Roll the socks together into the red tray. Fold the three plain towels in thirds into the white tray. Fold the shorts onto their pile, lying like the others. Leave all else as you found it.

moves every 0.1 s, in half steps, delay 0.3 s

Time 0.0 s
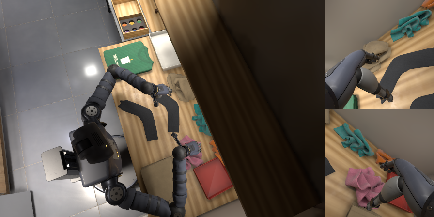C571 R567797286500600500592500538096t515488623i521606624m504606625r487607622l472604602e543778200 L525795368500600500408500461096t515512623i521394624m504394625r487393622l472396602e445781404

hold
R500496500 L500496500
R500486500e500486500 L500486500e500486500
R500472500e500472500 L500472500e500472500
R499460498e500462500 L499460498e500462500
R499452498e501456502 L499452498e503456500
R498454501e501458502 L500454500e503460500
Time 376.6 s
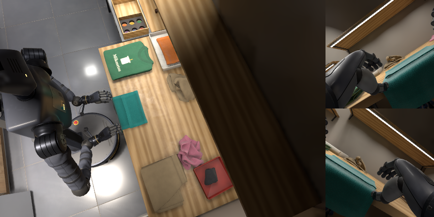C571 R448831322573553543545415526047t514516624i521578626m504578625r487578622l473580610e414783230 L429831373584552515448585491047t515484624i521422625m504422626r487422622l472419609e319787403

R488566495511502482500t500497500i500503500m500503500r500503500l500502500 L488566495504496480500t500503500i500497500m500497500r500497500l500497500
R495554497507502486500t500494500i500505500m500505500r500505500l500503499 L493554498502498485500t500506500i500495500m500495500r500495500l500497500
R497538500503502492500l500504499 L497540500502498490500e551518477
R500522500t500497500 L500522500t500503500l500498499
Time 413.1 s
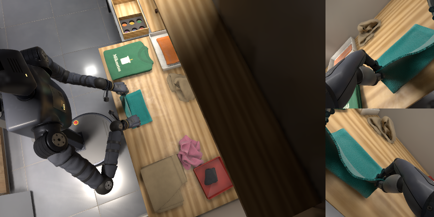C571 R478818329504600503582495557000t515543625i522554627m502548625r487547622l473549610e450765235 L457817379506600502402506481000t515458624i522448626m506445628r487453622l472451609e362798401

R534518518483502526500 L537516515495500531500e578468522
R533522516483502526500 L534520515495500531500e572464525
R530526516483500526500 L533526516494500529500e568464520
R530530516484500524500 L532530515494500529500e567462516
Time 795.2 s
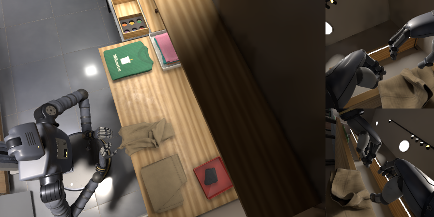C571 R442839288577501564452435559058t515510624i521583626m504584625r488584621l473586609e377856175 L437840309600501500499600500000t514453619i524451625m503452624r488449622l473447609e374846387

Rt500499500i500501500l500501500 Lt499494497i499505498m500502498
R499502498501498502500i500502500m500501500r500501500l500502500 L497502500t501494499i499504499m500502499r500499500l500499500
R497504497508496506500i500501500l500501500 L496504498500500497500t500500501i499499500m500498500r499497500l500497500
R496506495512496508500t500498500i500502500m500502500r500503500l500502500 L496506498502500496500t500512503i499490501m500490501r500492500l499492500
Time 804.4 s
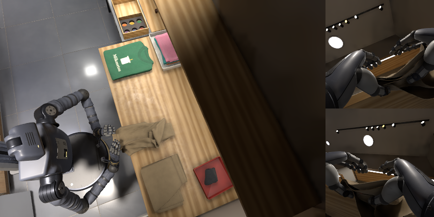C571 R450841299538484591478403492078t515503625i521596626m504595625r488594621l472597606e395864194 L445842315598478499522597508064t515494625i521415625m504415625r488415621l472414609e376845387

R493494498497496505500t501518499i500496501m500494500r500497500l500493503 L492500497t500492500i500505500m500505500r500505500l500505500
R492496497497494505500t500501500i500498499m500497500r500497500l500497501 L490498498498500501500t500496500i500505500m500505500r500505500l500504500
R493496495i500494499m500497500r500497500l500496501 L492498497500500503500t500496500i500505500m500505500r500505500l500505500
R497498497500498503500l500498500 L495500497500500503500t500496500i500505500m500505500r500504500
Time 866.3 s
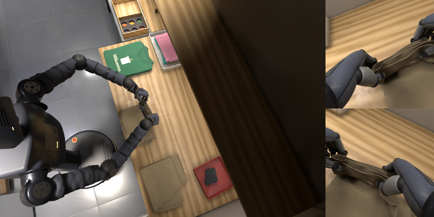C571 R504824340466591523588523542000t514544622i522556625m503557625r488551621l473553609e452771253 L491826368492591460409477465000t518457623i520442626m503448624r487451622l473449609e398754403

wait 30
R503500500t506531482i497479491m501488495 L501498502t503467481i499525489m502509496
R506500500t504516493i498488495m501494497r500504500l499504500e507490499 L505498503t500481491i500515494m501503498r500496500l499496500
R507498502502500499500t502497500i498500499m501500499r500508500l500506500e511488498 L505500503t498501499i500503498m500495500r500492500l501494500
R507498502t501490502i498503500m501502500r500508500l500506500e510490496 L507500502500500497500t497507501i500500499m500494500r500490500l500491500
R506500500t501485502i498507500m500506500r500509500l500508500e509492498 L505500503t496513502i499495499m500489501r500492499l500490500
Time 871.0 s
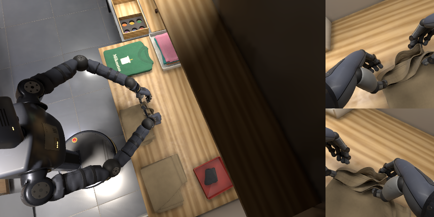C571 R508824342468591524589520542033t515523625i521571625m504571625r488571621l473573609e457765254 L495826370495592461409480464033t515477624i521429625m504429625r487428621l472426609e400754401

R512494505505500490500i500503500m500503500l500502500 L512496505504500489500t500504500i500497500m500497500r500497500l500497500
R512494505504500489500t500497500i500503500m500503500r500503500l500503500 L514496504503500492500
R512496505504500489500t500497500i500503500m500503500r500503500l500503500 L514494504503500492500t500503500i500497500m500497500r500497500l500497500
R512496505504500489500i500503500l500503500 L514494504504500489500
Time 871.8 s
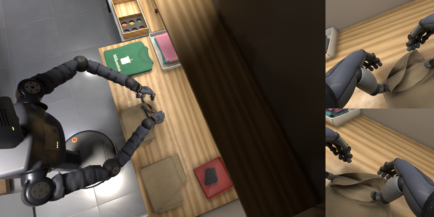C571 R514823345480594529590506543050t514514625i521579626m504579625r488580621l473582609e456765254 L501824372506594466407493464051t514486624i521421625m504420625r487420621l472418609e400756401

R494462490502500493500 L490462504502500493500e485482519
R496462490502500493500 L491462505502500493500
R498462491503500492500 L491464505502500493500
R495462491505500493500 L490464504503500492500
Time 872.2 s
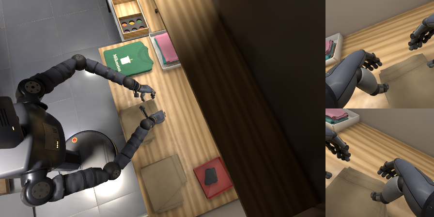C571 R514817344486594531590499543051t515514625i521580625m504580625r488581621l473583609e457766249 L501818373513594468407500463051t514486624i521420625m504420625r487419621l472417609e397754403

R495464491503500495500 L491466502503500492500
R498478494502500496500 L494478502
R500492497
L500500500
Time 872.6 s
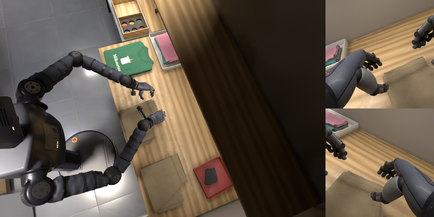C571 R514810342491594533590494543051t515514625i521580625m504580625r488581621l473583609e458767243 L499811374517594470407505463051t514486624i521420625m504420625r487419621l472417609e393751407

hold
hold
hold
R491500492497496500500e505496488 L492500491501504502500
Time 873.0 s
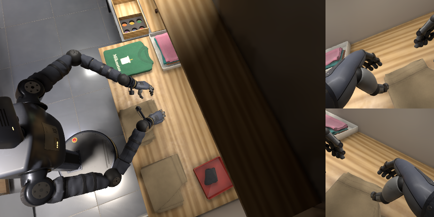C571 R514806341493594534590491542051t515514625i521580625m504580625r488581621l473583609e458767242 L498808375520594471408508463051t514486624i521420625m504420625r487419621l472417609e391751408

R481502482496492498500t501501500r500499500l500499500 L483502483504510502500t501499500i500501500m500501500r500501500l500501500
R472506468493488498500i500499500m500499500 L469506471508516503500
R464510459490486498500l500498500 L459508462510520505500t500498500m501500500l500501500
R458514455489482496500t500506500i500497500m500498500 L453512459512524505500t500499500m500501500
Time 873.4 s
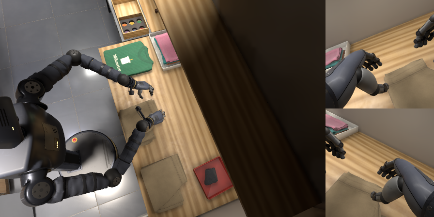C571 R513806340493594533590492544051t515514625i521580625m504580625r488581621l473583609e459767241 L498808374519594471407508464051t514486624i521420625m504420625r487419621l472417609e391751408

R452520454486480496500t500501500i500499500m500499500r500499500 L452518457514526507500m500500501r500501500l500501500
R452524457486478496500i500499500m500499500 L452524457514526507500i500501500m500501500
R452528460486480496500 L456526459512526505500m500501500e497496503
R453532464488482495500 L457530463512524505500
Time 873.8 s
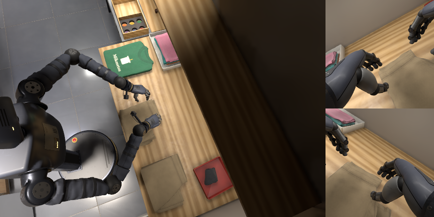C571 R506808332492596526584492553048t515516625i521579626m504579625r488580621l473581609e458769231 L490809367513596476403507478049t515485624i521421625m504420625r487420621l472418609e388750409

R453534467488484495500 L461532465513520502500
R454542469488488495500 L461540465513516502500
R457548472489492494500e485512473 L465544469513512502500
R458552476492492494500 L468548472510510502500
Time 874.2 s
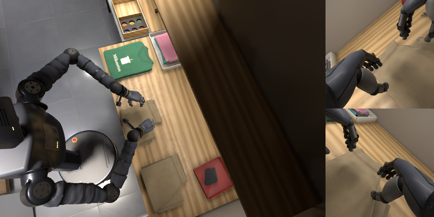C571 R497813324492598516577495564047t515516625i521578626m504578625r488579621l473581609e457770222 L481814359505598483400505495048t515485624i521422625m504421625r487421621l472419609e387750409

R466550479493494495500 L473546478508510501500
R473540487495494497500 L480536483508508501500
R482528492495496497500 L486526491506504500500
R492514497 L493514495
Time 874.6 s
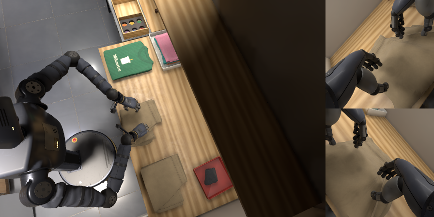C571 R486824316497600507570497571047t515516625i521578626m504578625r488579621l473581609e453773216 L472824352502600492400503508048t515485624i521422625m504422625r487421621l472419609e387755407

hold
L500500500
hold
hold
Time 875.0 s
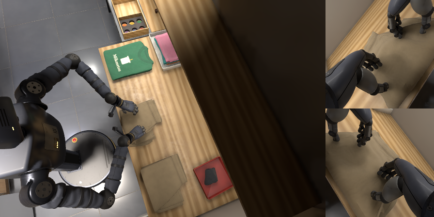C571 R482830314499600504568498573047t515516625i521578626m504578625r488579621l473581609e451776215 L469830349502600496401502512048t515485624i521422625m504422625r487421621l472419609e386758406

hold
hold
R499500498 L501500502
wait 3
R500502500
R500504500 L500502500
R500506500 L500506500
R500506500 L500506500
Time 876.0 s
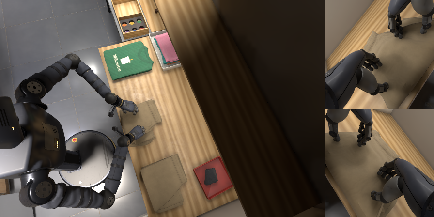C571 R482830314499600504568498573047t515516625i521578626m504578625r488579621l473581609e451776215 L469831350502600496401502512048t515485624i521422625m504422625r487421621l472419609e386758406

R500506500 L500506500
R500506500 L500506497
R500506500 L500506497
R500506500 L500506500
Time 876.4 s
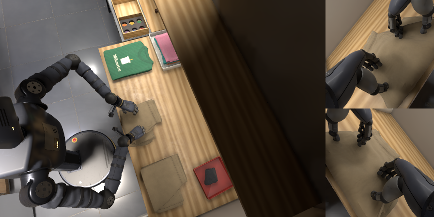C571 R482832314499600504568498573047t515516625i521578626m504578625r488579621l473581609e450776215 L469831350501600496401502511048t515485624i521422625m504422625r487421621l472419609e386758405

R500506500 L500506500
R500508500 L500506500
R500508500 L500506500
R500508500i501500500 L500506500
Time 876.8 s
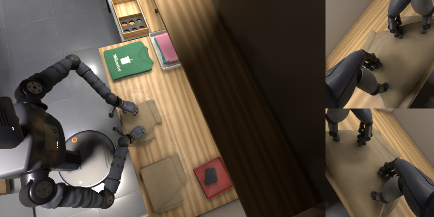C571 R482833314499600504568498573047t515516625i521578625m504578625r488579621l473581609e450776215 L469833350502600496401502512048t515485624i521422625m504422625r487421621l472419609e386759405

R500508500 L500506500
R500508500 L500508500
R500508500t500499500i500501500 L500508500
R497508500i500502500 L500506500
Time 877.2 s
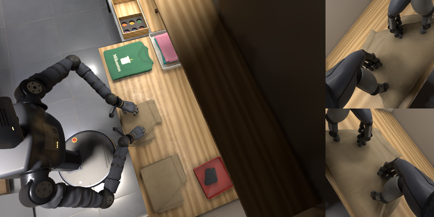C571 R482834314499600504568498573047t515516625i521578625m504578625r488579621l473581609e449777215 L469834350502600496401502512048t515485624i521422625m504422625r487421621l472419609e386759405

R497510500 L500506500
R500510500t499499500i500502500 L500508500
R500500500t499498500i500502500 L500500500
hold
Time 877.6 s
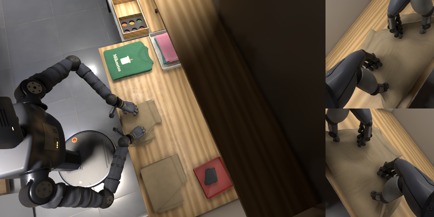C571 R482835314499600504568498573046t515516624i521577625m504578625r488579621l473581609e449777216 L469835349502600496401502512048t515485624i521422625m504422625r487421621l472419609e386760404

hold
L501502502
Ri500502501
hold
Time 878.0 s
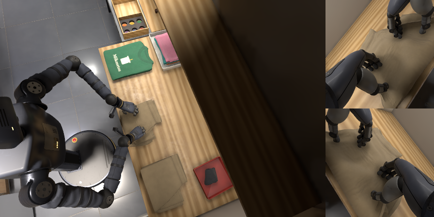C571 R482835314499600504568498573047t515516624i521578625m504578625r488579621l473581609e449777216 L469835349502600496401502512048t515485624i521422625m504421625r487421621l472419609e386760404

Rt499497500
Ri500502500
R500504500 L498502501
R500506500 Li500500501
hold
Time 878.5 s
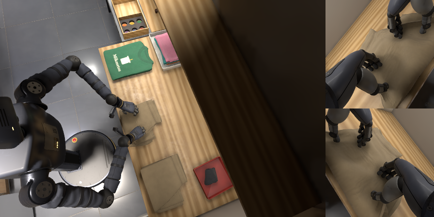C571 R482835314499600504568498573047t515516624i521578626m504578625r488579621l473581609e449777216 L469835349502600496401502512048t515485624i521422625m504422625r487421621l472419609e386760404

R499506498 L498504501
R495506497 L494504500
R490506495 L490504498
R486506493 L488502495
R486506493 L486502493i499501499
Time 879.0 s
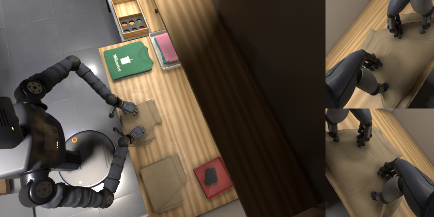C571 R482835314499600504568498573047t515516624i521578626m504578625r488579621l473581609e449777216 L469836350502600496401502512048t515484624i521421626m504421625r487421621l472419609e386760404

R486506493 L485502495
R486504493t500496501 L485502495t500501501i500501499
R485504495 L486502493
R486506493i501499500 L486502493
